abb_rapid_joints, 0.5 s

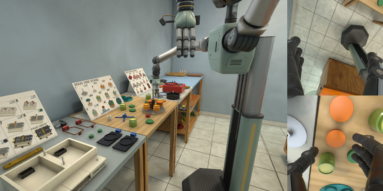R joints 88 57 -112 89 -67 0 33, 523 -393 78, 0 1 -100, 1 100 1, 67, tips 0 -43 145, 23 42 146, 0 42 147, -23 41 147. L joints 8 137 6 119 -75 47 -145, 367 423 461, 0 0 -100, 0 -100 0, 126, tips 0 76 145, 23 -74 147, 0 -74 147, -23 -74 147. Torso joints 862. Base. Camera 437 1074 466, 14 -95 -27, -99 -14 -2
T_ROB_R: MoveAbsJ [88.5,56.8,-111.6,89.4,-66.5,-0.4,33.3], vmax, fine, tool0;
T_ROB_R: g_MoveTo 67.3;
T_ROB_R: Set_thumb [0.0,-43.2,145.0];
T_ROB_R: Set_index [23.0,41.6,146.4];
T_ROB_R: Set_middle [0.0,41.8,146.8];
T_ROB_R: Set_ring [-23.0,41.5,146.9];
T_ROB_L: MoveAbsJ [7.9,136.8,5.9,119.4,-75.1,46.9,-144.9], vmax, fine, tool0;
T_ROB_L: g_MoveTo 126.1;
T_ROB_L: Set_thumb [0.0,75.7,144.9];
T_ROB_L: Set_index [23.0,-74.1,146.5];
T_ROB_L: Set_middle [0.0,-74.1,146.5];
T_ROB_L: Set_ring [-23.0,-74.1,146.5];
Set_torso [862.3];
Set_base [0.0,0.0,0.0];

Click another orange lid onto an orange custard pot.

T_ROB_R: MoveAbsJ [85.9,55.0,-111.8,86.8,-64.2,-0.9,32.5], vmax, fine, tool0;
T_ROB_R: Set_thumb [0.0,-44.0,145.1];
T_ROB_R: Set_index [23.0,42.1,147.1];
T_ROB_R: Set_middle [0.0,42.2,146.8];
T_ROB_R: Set_ring [-23.0,41.4,147.0];
T_ROB_L: MoveAbsJ [7.8,136.8,5.9,119.3,-75.1,46.9,-144.9], vmax, fine, tool0;
